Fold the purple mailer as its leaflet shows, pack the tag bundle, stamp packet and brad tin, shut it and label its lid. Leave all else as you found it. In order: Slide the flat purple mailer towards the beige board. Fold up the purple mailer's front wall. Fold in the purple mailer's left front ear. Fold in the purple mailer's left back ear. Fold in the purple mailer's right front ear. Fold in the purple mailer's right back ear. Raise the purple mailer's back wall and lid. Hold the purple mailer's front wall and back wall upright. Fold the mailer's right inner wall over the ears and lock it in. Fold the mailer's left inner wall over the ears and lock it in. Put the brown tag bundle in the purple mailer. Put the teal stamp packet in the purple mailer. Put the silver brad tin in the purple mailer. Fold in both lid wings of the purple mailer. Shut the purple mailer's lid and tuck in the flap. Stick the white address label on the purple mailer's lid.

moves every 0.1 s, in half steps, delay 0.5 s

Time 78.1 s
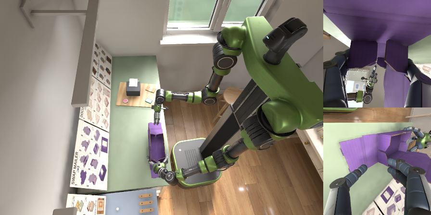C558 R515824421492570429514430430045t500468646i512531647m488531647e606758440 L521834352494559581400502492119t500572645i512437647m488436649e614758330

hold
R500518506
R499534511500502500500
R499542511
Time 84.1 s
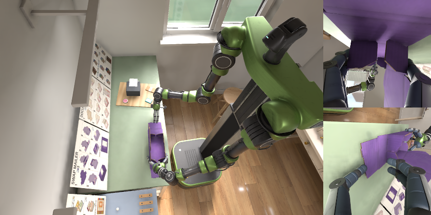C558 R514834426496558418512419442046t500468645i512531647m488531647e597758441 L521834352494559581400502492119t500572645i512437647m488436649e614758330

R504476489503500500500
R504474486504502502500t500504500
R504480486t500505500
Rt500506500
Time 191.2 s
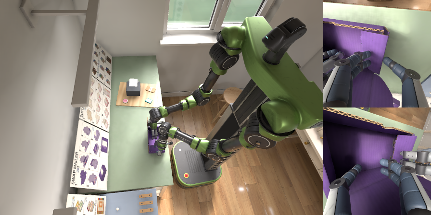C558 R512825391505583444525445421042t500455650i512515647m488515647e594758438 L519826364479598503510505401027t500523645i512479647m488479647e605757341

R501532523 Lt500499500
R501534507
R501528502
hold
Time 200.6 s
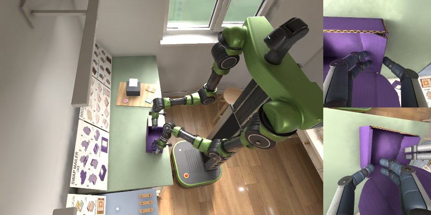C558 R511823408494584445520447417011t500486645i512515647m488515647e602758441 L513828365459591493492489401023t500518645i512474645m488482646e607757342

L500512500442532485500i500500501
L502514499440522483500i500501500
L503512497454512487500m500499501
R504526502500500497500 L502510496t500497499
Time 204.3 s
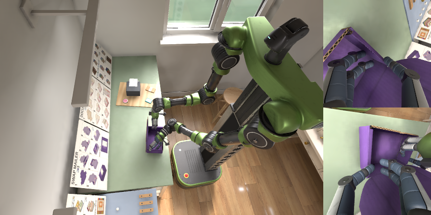C558 R511823408494583445520447417011t500486644i512515647m488515647e601758440 L511829365456574449440433455030t500524647i512466647m488487645e599753353

L500508503
L498508504496504495500
L500510506
L500514506t500487496m500499500
L498518504i500510498
L498522504
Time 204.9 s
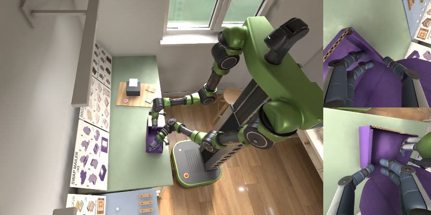C558 R511823408494583445520447417011t500486644i512515647m488515647e601758440 L511830365456574449440433456030t500524647i512467647m488486645e598753353

L497524503t500483495i500510498m500501499
L497526503t500480494i500511498m500503499
Lt500476493i500513498m500505499
L496524501t500474491i500514497m500505498
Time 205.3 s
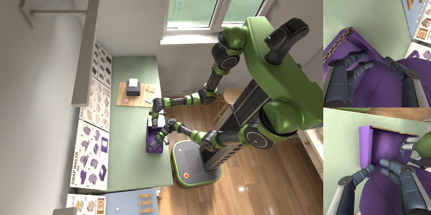C558 R511823408494583445520447417011t500486645i512515647m488515647e601758440 L511830366456573448440433457032t500526647i512468647m488486645e598752354

R504526502 Lt500473491m500504498
Lm500502499
Lt500474492
Lt500472491i500514497m500501500
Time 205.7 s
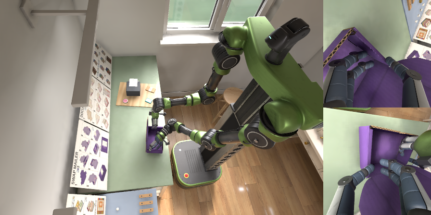C558 R511823408494583445520447417012t500486645i512515647m488515647e601758440 L512831366455572447441432457032t500528647i512471646m488488644e596752356

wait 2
L493516501499504493500
L494510502t500473492i500513498
L494504502495502491500
L494500505489502491500
L495502507485500492500t500477493i500514497m500498501
L498504507485500492500t500480494i500514497m500497501
L500510506489502494500t500484495i500512498m500496502
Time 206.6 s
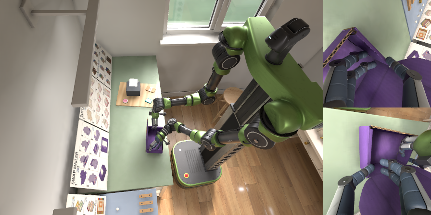C558 R511823408494583445520447417012t500486645i512515647m488515647e601758440 L511831366456572447441432457030t500528647i512470646m488492643e596752356

L500514503t500488496i500509498m500495502
L501518502499502496500t500490497i500506499m500494502
L500522500503502497500t500492498i500504499m500495501
L499524498t500492498i500503499m500496501
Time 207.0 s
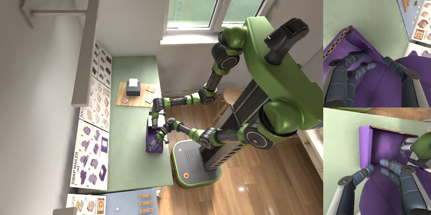C558 R511823408494583445520447417011t500486645i512515647m488515647e602758441 L511829366458569441440431461025t500523646i512469647m488491643e593750359

L497526497
L497526497505502496500t500487497i500502500m500501500
L497526497i500502500m500501500
L496526495
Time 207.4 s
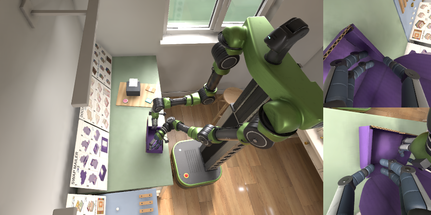C558 R511823408494583445520447418011t500486645i512515647m488515647e601758441 L511830367458568440439430463028t500524646i512472646m488485645e591748361

hold
hold
hold
L495526494
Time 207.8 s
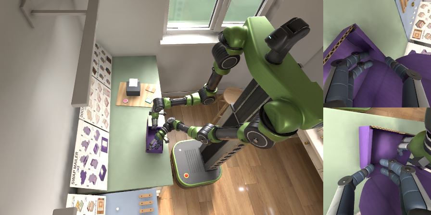C558 R511823408494583445520447418012t500486645i512515647m488515647e601758440 L511830367457568440440429463030t500527646i512475646m488484646e591748362

L495528494506502492500
L496524493516506494500
L496518493529510494500
L498510491537514494500
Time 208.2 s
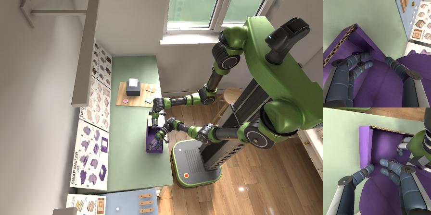C558 R511823408494583445520447418012t500486645i512515647m488515647e601758440 L511831367457568440440429463031t500527646i512475646m488484646e591748362

L498504491547516496500
L496498493558514500500
L498492494564506503500
L497488497561494506500
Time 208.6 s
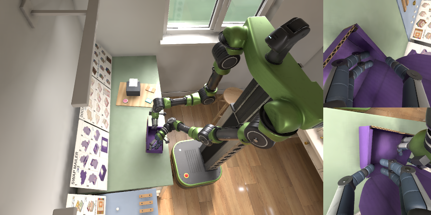C558 R511823408494583445520447418012t500486645i512515647m488515647e601758440 L512831367455570445440431461031t500528646i512475646m488484646e595751358

L494488500545476509500t500498499i500503501m500494501
L491488502525456510500
L491492502509454511500t500503500
L493494504502468506500m500498500
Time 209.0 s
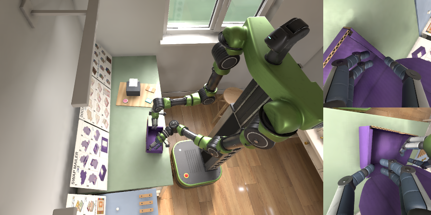C558 R511823408494583445520447418011t500486645i512515647m488515647e601758440 L511829367451582470437443447027t500524646i512475646m488484646e609757343

Li500501500
hold
L499502498
R499500498500500500500
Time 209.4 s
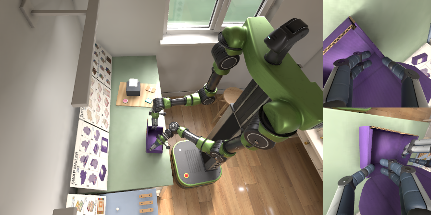C558 R511823408494583445520447417011t500486645i512515647m488515647e602758441 L510827367450584477452452427026t500521645i512478647m488479647e609757342

hold
R498504501 L498500501
hold
Rt500475503
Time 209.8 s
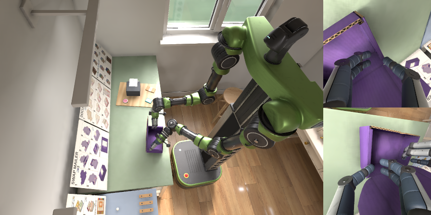C558 R511823408494583445520447417011t500486645i512515647m488515647e602758441 L510826367451583474457451424026t500522645i512479647m488479646e607756344

Rt500476503
R501520502t500478503
R504536502t500479503
R506550500500500497500t500480503 L498502501500498500500t500499501
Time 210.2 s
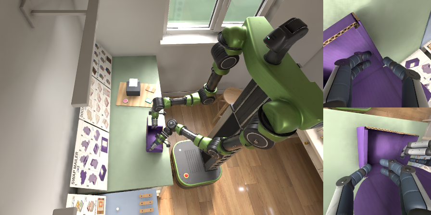C558 R511822408494583445519447417019t500478647i512515647m488515647e602758441 L510826367451583474457451424027t500523645i512479647m488479646e607756344

R507548499t500479503
R510542499t500475504
R510536496
Rt500470507 Lt500500499
Rt500468508 L499502498
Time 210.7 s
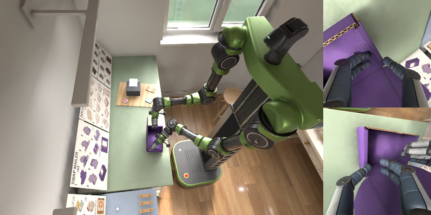C558 R511822408494583445520447417015t500482646i512515647m488515647e602758441 L510826367451583474457451424027t500523645i512479647m488479646e607756344

Rt500466508
R512520495 L500488500
R512504495t500466508 L501472504502500499500
R512488495t500466507 L510456505518510493500
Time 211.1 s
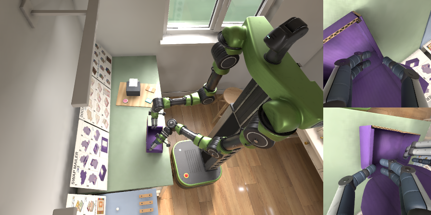C558 R510824409494584445519447417007t500490642i512515647m488515647e601758440 L510826367451583474458451423026t500522646i512479647m488479646e606756344

R510472496 L517448504542526485500
R511458498501498502500t500472504 L526442499562534483500
R520442493507496518500t500480502 L526440491567518489500
R528432489512494529500t500493500 L524448485560496496500
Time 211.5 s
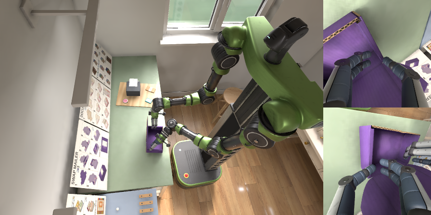C558 R511823409494584445519447417010t500487644i512515647m488515647e601758440 L510824367451583474458451423026t500522645i512479647m488479646e607757344

R526444491511494525500t500517498 L517466486540488497500
R516468497t500525496
Rt500522496
Rt500512497
